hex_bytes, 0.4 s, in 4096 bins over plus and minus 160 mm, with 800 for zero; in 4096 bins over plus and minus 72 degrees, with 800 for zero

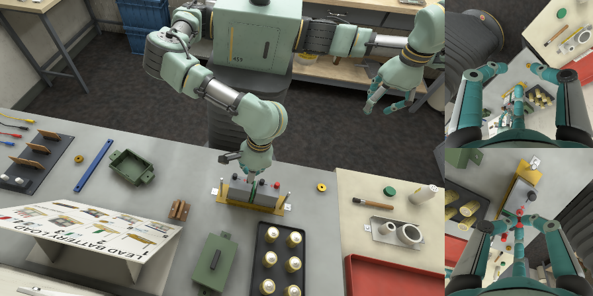R 98 617 343, 0 100 0, 22 0 98, 9, tips 0 -11 146, 11 6 146, -11 7 146. L 448 477 488, 0 100 0, 88 0 -47, 46, tips 0 31 146, 26 -15 146, -27 -16 146. Base. Camera 776, 2 82 57, 100 -2 0

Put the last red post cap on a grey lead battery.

7FD80D87B800800800FFF800800800800800800800800800800800800800800800ADF800800800800800800800800800800800800
